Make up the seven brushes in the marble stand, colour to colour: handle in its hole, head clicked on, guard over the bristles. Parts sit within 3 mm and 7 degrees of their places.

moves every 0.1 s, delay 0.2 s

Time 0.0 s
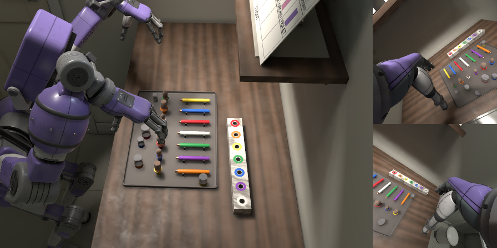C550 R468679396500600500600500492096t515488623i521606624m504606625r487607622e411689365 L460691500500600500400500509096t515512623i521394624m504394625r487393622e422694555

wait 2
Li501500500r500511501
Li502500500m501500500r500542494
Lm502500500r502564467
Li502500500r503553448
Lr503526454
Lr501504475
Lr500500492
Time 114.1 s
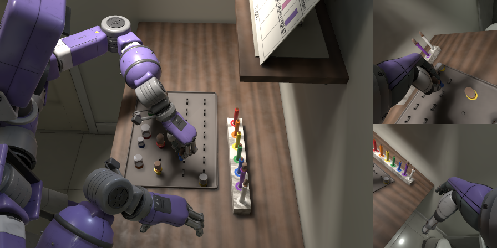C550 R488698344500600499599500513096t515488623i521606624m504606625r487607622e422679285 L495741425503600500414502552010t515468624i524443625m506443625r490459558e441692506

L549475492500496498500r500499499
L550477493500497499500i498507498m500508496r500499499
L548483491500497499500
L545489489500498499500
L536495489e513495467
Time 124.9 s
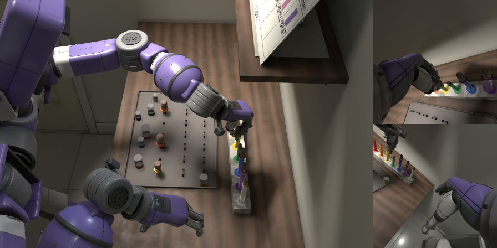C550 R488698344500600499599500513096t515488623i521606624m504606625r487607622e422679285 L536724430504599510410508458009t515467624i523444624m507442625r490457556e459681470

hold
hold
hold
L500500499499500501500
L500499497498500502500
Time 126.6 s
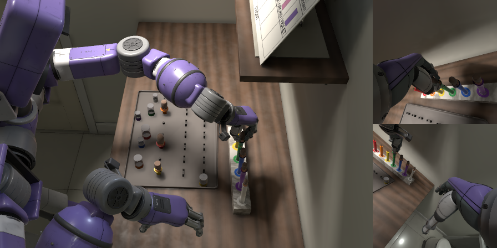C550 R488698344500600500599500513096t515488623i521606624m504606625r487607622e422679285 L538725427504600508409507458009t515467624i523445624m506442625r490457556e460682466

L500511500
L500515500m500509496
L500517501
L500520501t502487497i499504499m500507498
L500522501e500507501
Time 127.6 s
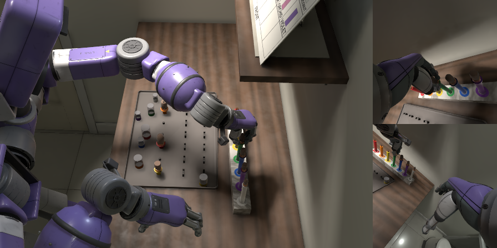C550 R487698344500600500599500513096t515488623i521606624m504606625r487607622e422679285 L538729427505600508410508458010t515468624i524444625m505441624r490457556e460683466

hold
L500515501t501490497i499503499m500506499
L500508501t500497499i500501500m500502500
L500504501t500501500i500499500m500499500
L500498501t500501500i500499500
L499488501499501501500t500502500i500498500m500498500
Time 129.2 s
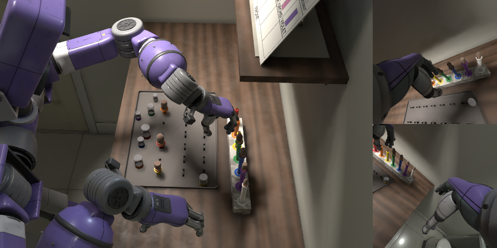C550 R488698344500600500599500513096t515488623i521606624m504606625r487607622e422679285 L517716424501600501403502476040t514481624i524426625m506426625r490460565e455677482

L451529494500506501500
L452530494500505501500e494514512
L454531495500504501500
L456531496500503501500
L460530495500502501500
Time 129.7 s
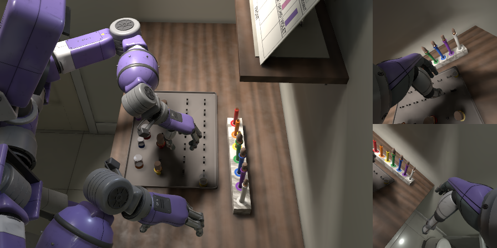C550 R488698344500600500599500513096t515488623i521606624m504606625r487607622e422679285 L491730421501600500401501488040t514481624i524426625m506426625r490460566e451684493

L470525496500501501500
L479520497500501501500e500510498
L490511499
hold
hold
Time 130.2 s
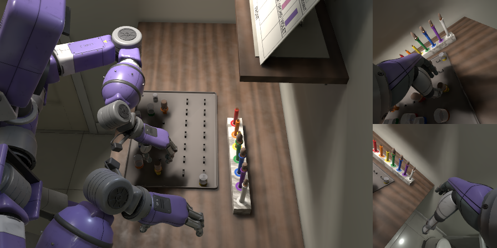C550 R488698344500600500599500513096t515488623i521606624m504606625r487607622e422679285 L474743420500600500400500491040t514481624i524426625m506426625r490460566e450693494

hold
L501507500t501496500i500504500m500504500
L501515500
L501519500t500496500m500504500
L500519500t500497500i500504500m500504500
L500517500t500497500m500504500
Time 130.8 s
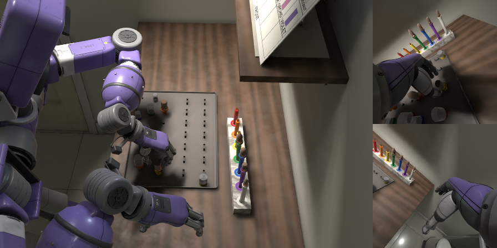C550 R488698344500600500599500513096t515488623i521606624m504606625r487607622e422679285 L474748420500600500400500491033t515478624i524429625m506429625r490460566e449696493

L500513500t500497500i500503500m500504500
L500507500t500497500i500503500m500504500
Lt500497500i500503500m500504500
L500500500t500497500i500503500m500504500
Lt500497500i500503500m500504500
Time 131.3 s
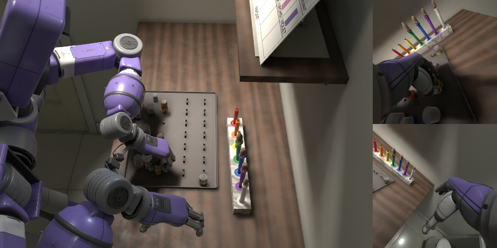C550 R488698344500600500599500513096t515488623i521606624m504606625r487607622e422679285 L474754420500600500400500491025t515474624i524433625m506434625r490460566e449700493

Lt500501500i500504500m500504500
Lm500504500
Li500504500m500499500
Li500504500m500499500
hold
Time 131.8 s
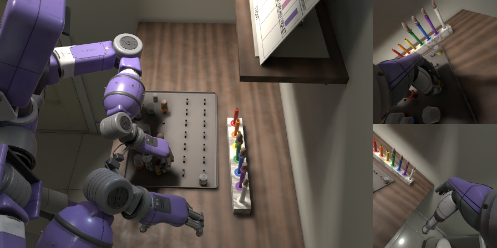C550 R488698344500600500599500513096t515488623i521606624m504606625r487607622e422679285 L474754420500600500400500491019t515474624i524439625m506440625r490460566e449700493

Li500504500
Lt500496500i499500500m500502500
Lt501492499i499501499m500503499r500500497
L500499500
L501494501t501493499i499504499m500503499r500500497
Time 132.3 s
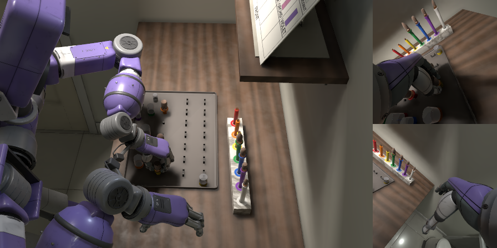C550 R488698344500600500599500513096t515488623i521606624m504606625r487607622e422679285 L474754420500600500400500491019t515474624i524442625m506439625r490460566e449700493

L505488502501500500500t500493499i499505499m500504499r500500497e502489501
L513485505t500492498i499506498r500500497e501486503
L522484507501500499500t501490497i499506498m500505498e499487506
L531482511502500498500m500506498r500500497e499485505
L537479514503500497500e499483505
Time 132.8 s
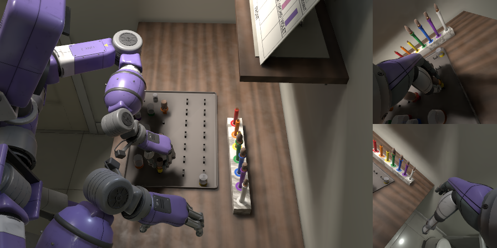C550 R488698344500600500599500513096t515488623i521606624m504606625r487607622e422679285 L477750421500600501400500491015t515472624i524442625m506441625r490460561e449696494

L540477515503500497500r500499497e499483504
L541476516e498484505
L541477518501500499500e498486504
L541477518t501490498r500499499e499488502
L542477517e500488500
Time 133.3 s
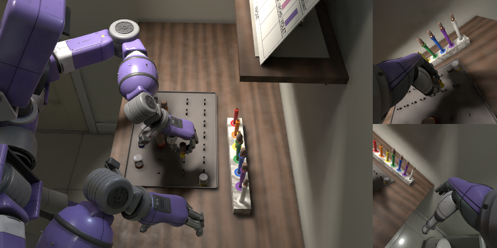C550 R488698344500600500599500513096t515488623i521606624m504606625r487607622e422679285 L496739428504600505400504491015t515472624i524442625m507441626r490459558e448688497

L542477516
L542480515t501489497m499506497r500499499
L544483513t502487497i499506499
L544488509t502486496i499507498m499507496
L541494505t502485496e511496479
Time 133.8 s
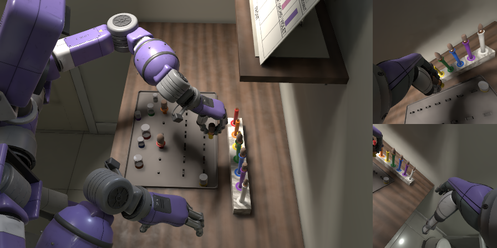C550 R488698344500600500599500513096t515488623i521606624m504606625r487607622e422679285 L518727437503600505400504491015t515472624i524442625m507441626r490458556e449682495

L533498501
L523501499m500507497
L511502499
L504501500t501490498i499505498m500505498
hold
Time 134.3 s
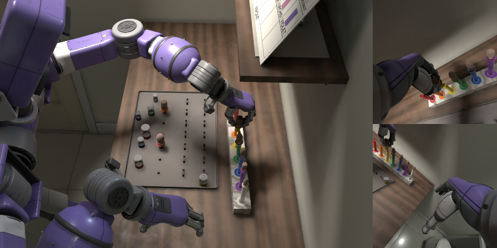C550 R488698344500600500599500513096t515488623i521606624m504606625r487607622e422679285 L538724439504600505400504491014t515471624i524443625m506441625r490457556e455681485

hold
L499502501
L499504502
L499505501
L499504500
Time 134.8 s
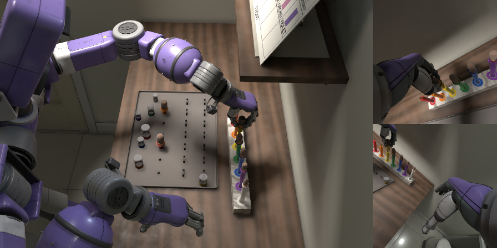C550 R488698344500600500599500513096t515488623i521606624m504606625r487607622e422679285 L538724440504600505400505491014t515471624i524442625m506441625r490457556e455681485

L500504500
L500504500
L500504500
Lt502489497
Lt503488496i499506498m500506497
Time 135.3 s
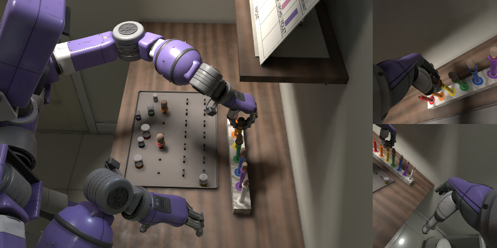C550 R488698344500600500599500513096t515488623i521606624m504606625r487607622e422679285 L538726440504600505401505491014t514471624i524443625m506441625r490457556e455682485

Lt503486496i498507498m499507497
L500503500
hold
Lm500507497
L500507500
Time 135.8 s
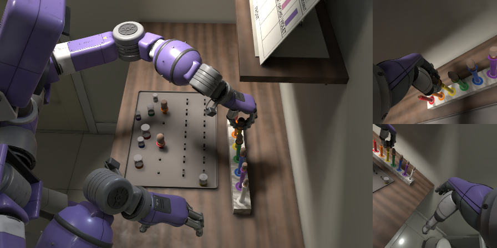C550 R488698344500600500599500513096t515488623i521606624m504606625r487607622e422679285 L538727440504600505401505491014t515471624i524442625m505442625r490457556e455683485

L500511501
L500515501
L500518501
L500521501
L500523501t502489497i499506498m500505498
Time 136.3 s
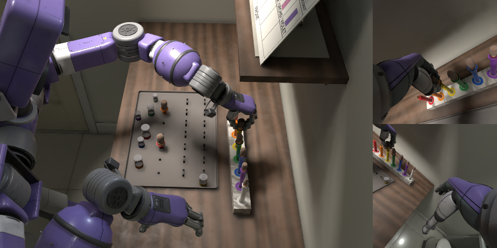C550 R488698344500600500599500513096t515488623i521606624m504606625r487607622e422679285 L538728440505600505401506491013t514471624i524442625m506442625r490457556e454684485

L500521501t501492499i499504499m500503499r500500501
Lt502493499r500501502
L500521502
Lr500501503
hold
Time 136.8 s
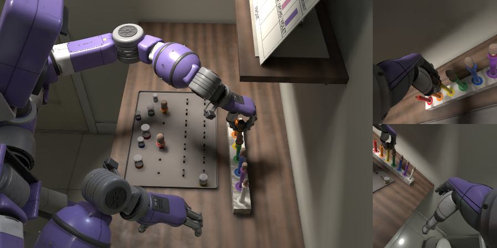C550 R487698344500600500599500513096t515488623i521606624m504606625r487607622e422679285 L538729439506600505401506491014t514471624i523443625m506442625r490457557e455685485

hold
L499514502t501496500i500502500m500502500
L499508502t500501500i500501500m500501500r500500499
L500504501501500501500i500499500m500499500
L500500501t500502500i500498500m500498500
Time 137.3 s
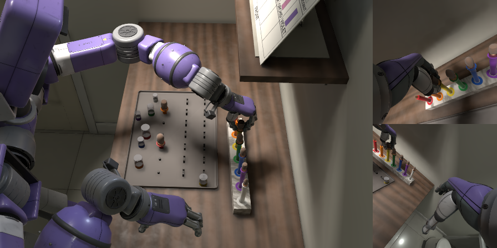C550 R487698344500600500599500513096t515488623i521606624m504606625r487607622e422679285 L538729440505600505401506491014t514472624i523443625m506442625r490458560e455685485

L499495504t500502500i500497500m500497500e499493503
L498491509500499500500t500503500i500496500m500497500
L495490520499497500500t501508500i500487500m500489500r500501502
L489493530499495500500t501510500i500485500m500486500r500501505
L479499536499493500500t501507500r500501506
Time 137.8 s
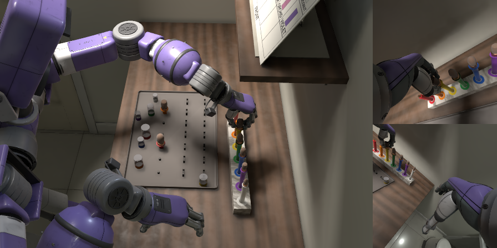C550 R488698344500600500599500513096t515488623i521606624m504606625r487607622e422680285 L538726443504600506401505490021t513475624i524439625m506439625r490458559e453682489

L468502538499490501500t501502500
L460505533499487501500r500500503e475499535
L456508527499485501500m501499500e475500531
L453511523499483501500e476502526
L454512520498482501500
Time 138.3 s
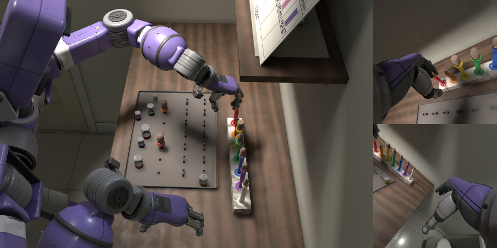C550 R488698345500600500599500513096t515488623i521606624m504606625r487607622e422680285 L522727461504600504404505472042t515482624i524425625m506425625r490460565e441682507

L455514520498482501500
L453517521498482502500
L454516523499483502500
L456517524499486502500e473505519
L459518525499489501500e468503521
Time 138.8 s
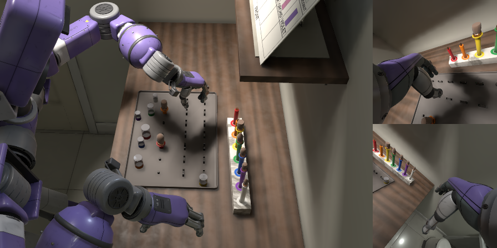C550 R488698344500600500599500513096t515488623i521606624m504606625r487607622e422679285 L500733471502600502416503446042t515482624i524425625m507425625r490459566e430685516

L463517525499491501500
L472512520500494501500
L481510515500496501500
L491506508
hold
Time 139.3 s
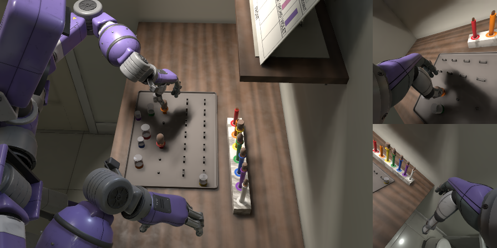C550 R488698345500600500599500513096t515488623i521606624m504606625r487607622e422679285 L479741483501600500428501431042t515482624i524425625m507425625r490459566e415688526

hold
L500500500
L499501500t500498500i500503500m500502500
L499508500t500496500i500505500m500504500
L498516499500500501500t500496500i500505500m500504500
L499521499t500496500i500505500m500504500
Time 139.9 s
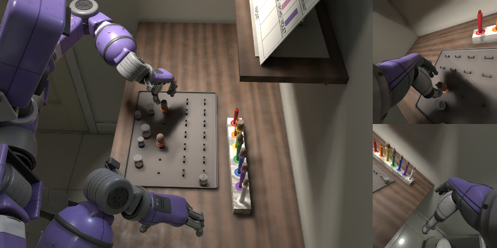C550 R488698344500600500599500513096t515488623i521606624m504606625r487607622e422679285 L477743485501600500429501430041t515482624i524425625m507425625r490459566e412689527

L500522500t500497500i500505500m500504500
L500519500t500497500i500505500m500504500
L499515500t500497500i500505500m500504500
L500508500t500497500i500505500m500504500
Lt500496500i500505500m500504500
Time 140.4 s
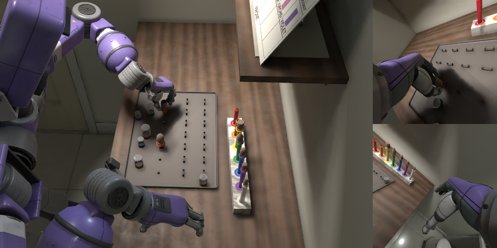C550 R488698345500600500599500513096t515488623i521606624m504606625r487607622e422679285 L476752485500600500429500429029t515476624i524434625m507432625r490459566e412693526

L500500500i500505500m500504500
Lt500501500i500500499m500504500
Li500500499m500504500
Lm500504500
Lm500504500
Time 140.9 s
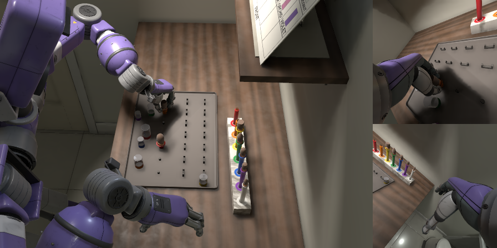C550 R488698344500600500599500513096t515488623i521606624m504606625r487607622e422679285 L476754485500600500429500430021t515474624i524438626m507437625r490459566e412693526

Lt500498500m499500500
Lt501492499i499502500m499501499r500500499
Lt501491499m500502499r500500497
L500499500t500493499i499503500m500503499
L502494499i500504499m500504499r500500497
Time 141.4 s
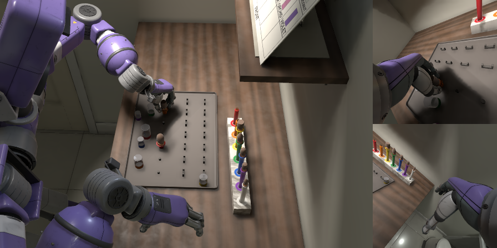C550 R488698344500600500599500513096t515488623i521606624m504606625r487607622e422679285 L476754485500600500429500430021t515475624i524438625m506440625r490459566e412693526

L505488498t500494499i500505499m500505499r500500497
L514485494t500492498i500505498m500506498e513492495
L523485489t500491498r500500497
L532484485t500489497i499505498m500507497r500500497
L538481482501500500500t500488497i499505499
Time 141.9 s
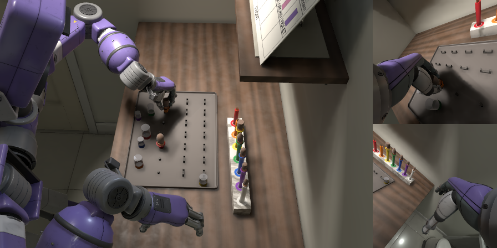C550 R488698345500600500599500513096t515488623i521606624m504606625r487607622e422679285 L479750484500600500429500429017t515472624i524440625m506441626r490459561e415692525

L540479480502500500500r500499498
L541477479502500500500t501488497m499508497e536489474
L540477478502500500500r500499499
L539477479503500500500m499508496r500499499
L539477478503500500500t501487497
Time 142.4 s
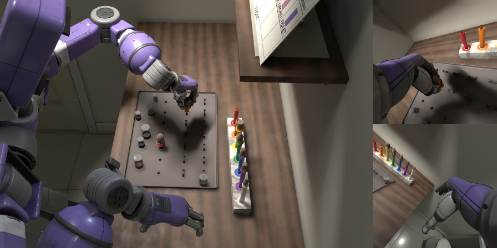C550 R488698345500600499599500513096t515488623i521606624m504606625r487607622e422679285 L501739473499600502429501429016t515472624i524440625m507441626r490458557e437687511

L540477477502500500500i499505498m500508496r499499499
L539480477502500500500t501485496i499506498m500509496
L540482477e524488459
L539488478502500499500e521489457
L538493480
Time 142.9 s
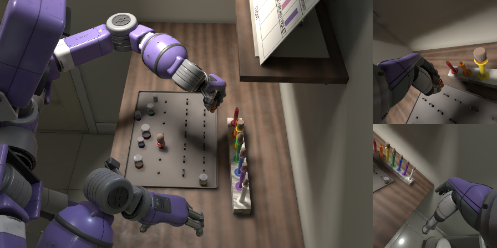C550 R488698345500600499599500513096t515488623i521606624m504606625r487607622e422679285 L520728463498600506429503429016t515472624i524441625m507441626r490457556e449683495

L530498484
L522501489
L511501496
hold
hold
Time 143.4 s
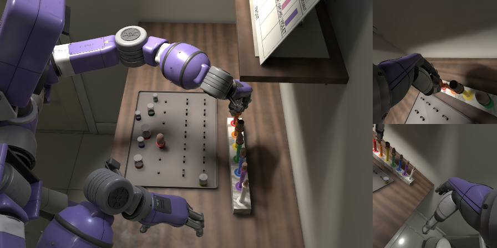C550 R488698344500600499599500513096t515488623i521606624m504606625r487607622e422679285 L537724453498600508429504429016t515472624i524441625m507441626r489457556e458680475

hold
L500504499
L500506499
L500507500
L500505500
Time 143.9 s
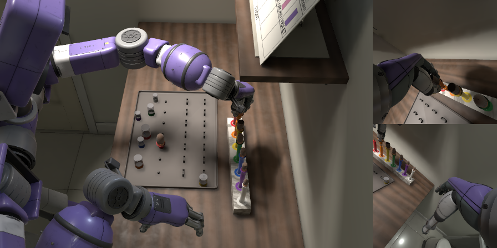C550 R488698344500600500599500513096t515488623i521606624m504606625r487607622e422679285 L538725453498600508429505429016t515472624i524441625m507441626r489457556e458680474

L500504500
L500504500
hold
Lt502486496m499510495
hold
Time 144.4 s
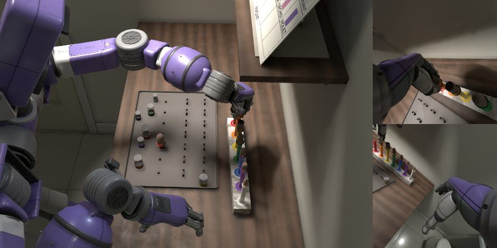C550 R488698344500600500599500513096t515488623i521606624m504606625r487607622e422679285 L538727453499600508429505429016t514472624i524441625m507441626r489457556e458681474

hold
L500508500
L500512500
L499515500
L499518501
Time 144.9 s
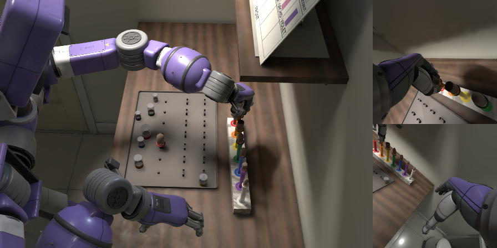C550 R488698344500600500599500513096t515488623i521606624m504606625r487607622e422679285 L538727453499600508429505429016t515472624i524441625m507441625r489457556e458682474

L500521501t501487497i499504499m499506498
L500522501t501492499i499502500m499504499r501500501
L500521500r501501502
L500522501
L500522501r500501503
